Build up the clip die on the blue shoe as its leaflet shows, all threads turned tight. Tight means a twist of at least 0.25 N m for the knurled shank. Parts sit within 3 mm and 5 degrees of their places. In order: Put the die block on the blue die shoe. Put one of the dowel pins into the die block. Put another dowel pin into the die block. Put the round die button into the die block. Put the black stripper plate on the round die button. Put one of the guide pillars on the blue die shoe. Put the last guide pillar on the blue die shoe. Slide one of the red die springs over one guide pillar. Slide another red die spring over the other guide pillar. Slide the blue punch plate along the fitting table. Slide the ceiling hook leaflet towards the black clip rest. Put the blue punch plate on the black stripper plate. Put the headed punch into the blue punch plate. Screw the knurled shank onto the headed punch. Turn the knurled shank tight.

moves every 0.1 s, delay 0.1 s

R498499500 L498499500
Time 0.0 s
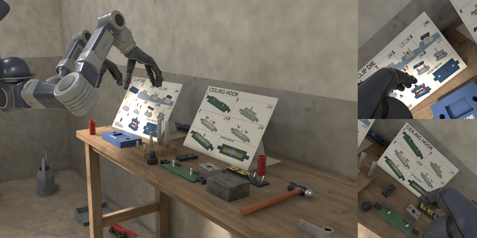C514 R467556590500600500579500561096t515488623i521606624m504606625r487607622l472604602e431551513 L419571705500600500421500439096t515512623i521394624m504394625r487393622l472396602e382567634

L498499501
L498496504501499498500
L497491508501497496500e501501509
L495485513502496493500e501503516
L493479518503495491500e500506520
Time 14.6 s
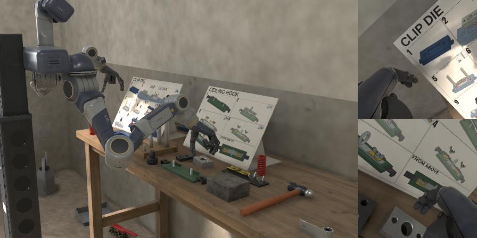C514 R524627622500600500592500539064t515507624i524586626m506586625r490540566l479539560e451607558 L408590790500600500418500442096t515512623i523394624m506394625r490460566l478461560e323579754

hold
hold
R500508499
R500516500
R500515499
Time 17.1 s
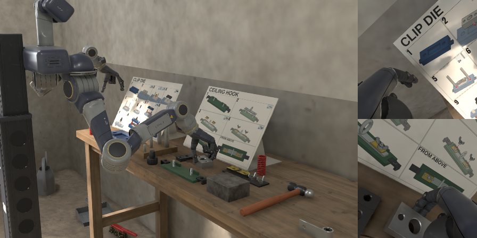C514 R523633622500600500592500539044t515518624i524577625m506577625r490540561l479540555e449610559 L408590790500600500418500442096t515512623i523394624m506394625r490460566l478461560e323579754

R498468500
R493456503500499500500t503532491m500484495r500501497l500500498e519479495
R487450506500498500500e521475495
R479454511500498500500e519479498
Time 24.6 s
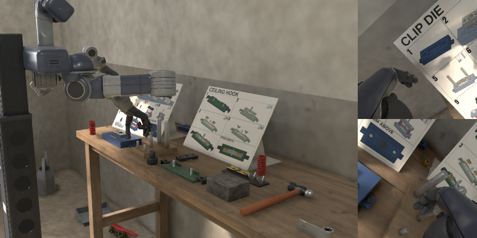C514 R455619661500600499582500558061t515509625i524586626m506583626r490540566l478539560e486555588 L407590791500600500418500442096t515512623i523394624m506394625r490460566l478461560e323579754

R500508498t500510500i500490500m500488500
R500508499t500510500i500487500m500495500
R500508499t500509500i500493500m500494500
R499508499t500504500i500494500
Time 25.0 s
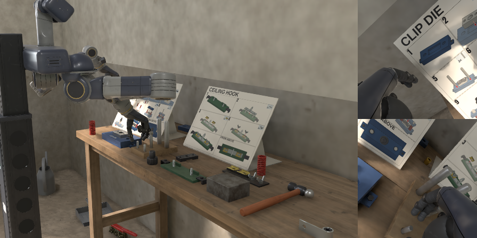C514 R455623660500600499582501558032t515523625i524570626m506570626r490540566l478539560e486557589 L407590791500600500418500442096t515512623i523394624m506394625r490460566l478461560e323579754

R500508499t500502499i500496499m500498499
R500508499t500501500i500498500m500499500
Ri500500499
R499501499
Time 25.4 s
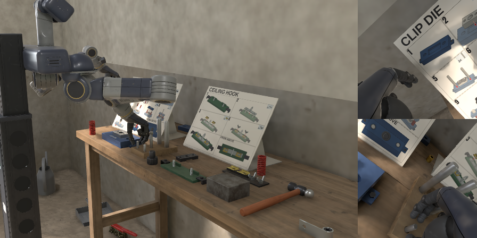C514 R455627660500600499582500558025t515526625i524567626m506567625r490540566l478539560e486560589 L407590791500600500418500442096t515512623i523394624m506394625r490460566l478461560e323579754

hold
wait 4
R500500498
hold
hold
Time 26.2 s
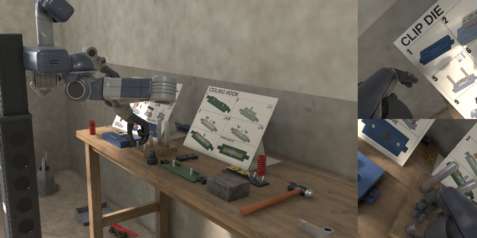C514 R455627660500600499582500558025t515527625i524567625m506567626r490540566l478539560e486560589 L407590791500600500418500442096t515512623i523394624m506394625r490460566l478461560e323579754

hold
Rt500506500i500497501m500494500
hold
R500499499t500506500i500495500m500494500
Rt500506500i500493500m500494500
Rt500505500i500494500m500494500
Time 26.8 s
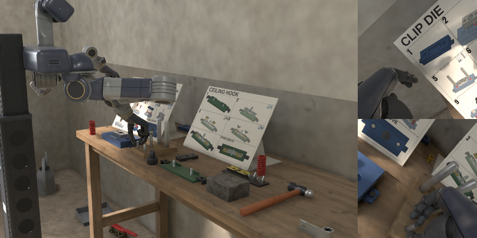C514 R455627660500600499582500558015t515532625i524564626m506561626r490540566l478539560e486560589 L407590791500600500418500442096t515512623i523394624m506394625r490460566l478461560e323579754

Rt500506500i500494500m500494500
Rt499506499i500493499m500494499
Rt499501499i500493499
Rt500505498i499497499m500498499
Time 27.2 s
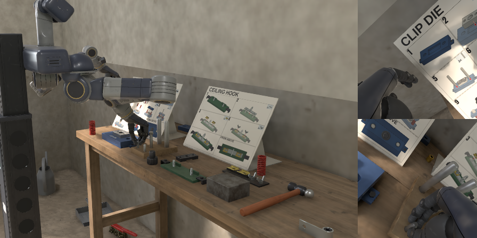C514 R455627660500600499582500558002t515538625i524557626m506554626r490540566l478539560e486560589 L407590791500600500418500442096t515512623i523394624m506394625r490460566l478461560e323579754

Rt501511496i499497498m500497498r500501498l501501498
R499497499t502513496r500500497
R499492499t501511497i499496498r500500497l501501497
R500483500t501509498i498494498r500500497e499489499
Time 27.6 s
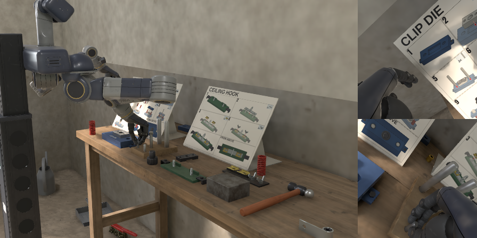C514 R455626660500600499582501558000t515540624i525556625m507552625r490540564l479540558e486560589 L408590791500600500418500442096t515512623i523394624m506394625r490460566l478461560e323579754

R500475500t501507498i498493498r500500497l500500498e499481498
R495470507r500500497l500500498e501482509
R488468520e503486531
R482475531r500500497l500501498e503491550
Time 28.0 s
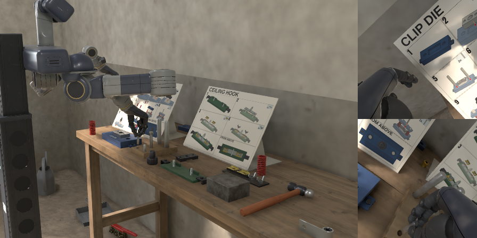C514 R455616662500600500582500558000t516540624i525557626m507552625r490540561l479540555e486553590 L407590790500600500418500442096t515512623i523394624m506394625r490460566l478461560e323579754

R477487539e499494562
R476497542r500501498l500501498e494500564
R475501542e489503560
R475502542e485505555
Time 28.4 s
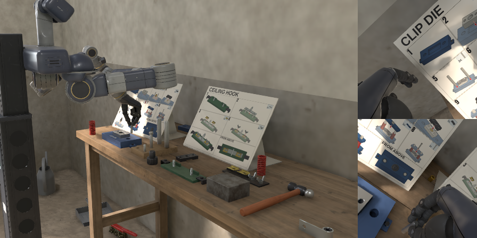C514 R446610678500600499582501558000t516540624i525557626m507552625r490540558l479541553e485550615 L408590791500600500418500442096t515512623i523394624m506394625r490460566l478461560e324579754

R475503542i498493497r499501499l500501499e482505550
R476504542e478504546
R476504542e477504541
R478505537r500501499l500500499e477507535
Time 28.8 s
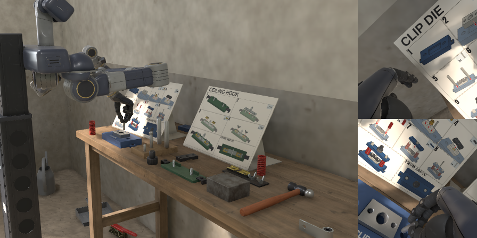C514 R435611698500600499582501558000t515540624i524556625m507552625r490542557l478542552e477552639 L407590791500600500418500442096t515512623i523394624m506394625r490460566l478461560e323579754

R482508529e480507527
R489508519e486505517
R496503507
R499500500
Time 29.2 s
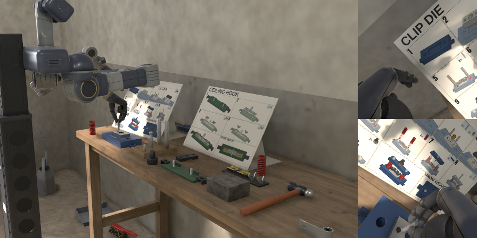C514 R427615712500600499582501558000t515540624i524556625m507552625r490542556l478542551e468555651 L407590791500600500418500442096t515512623i523394624m506394625r490460566l478461560e323579754

R500499498
hold
R499500498502500499500
R497501496505500496500
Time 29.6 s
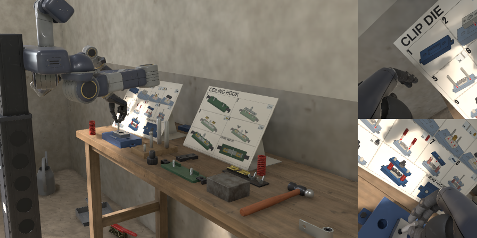C514 R427615712500600499582500558000t515540624i524556625m507552625r490542556l478542551e468555651 L407590791500600500418500442096t515512623i523394624m506394625r490460566l478461560e324579754

R497502496505500495500
R498504497
R499505498
R500506499
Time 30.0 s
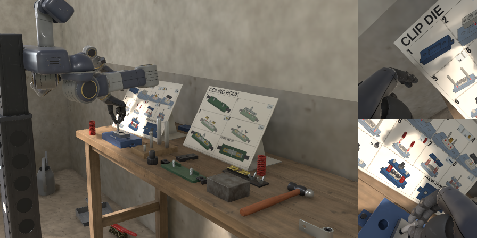C514 R426616711505600505582493557000t515540624i524556625m507552625r490542556l478542551e467555652 L407590791500600500418500442096t515512623i523394624m506394625r490460566l478461560e324579754

R500507499t502508497i498492498m500499500r500501500
R500508499
R500509499
R500509498t501505498i498494497m499500500l501500501
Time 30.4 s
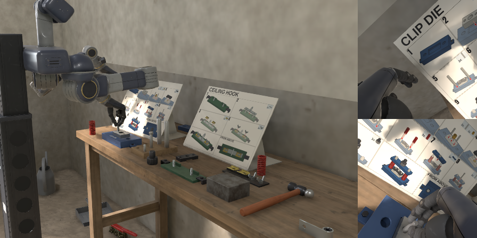C514 R426619711505600505582493557000t516540624i524556626m507552625r490543556l478542551e467557653 L407590791500600500418500442096t515512623i523394624m506394625r490460566l478461560e324579754

R500508498r500499501l501499501e499501501
R499506499m500501500r500499502l501499502
R499503499
hold
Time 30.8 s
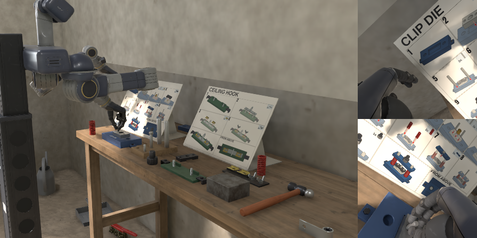C514 R426623711505600505582493557000t516540624i524556625m506552625r490542557l479541552e467559653 L407590791500600500418500442096t515512623i523394624m506394625r490460566l478461560e324579754

hold
Rt501503499i499497499
R500499499t500499500i500499500m500499500
Rt500498500i500501500m500502500
R500498499t500497500i500503500m500503500
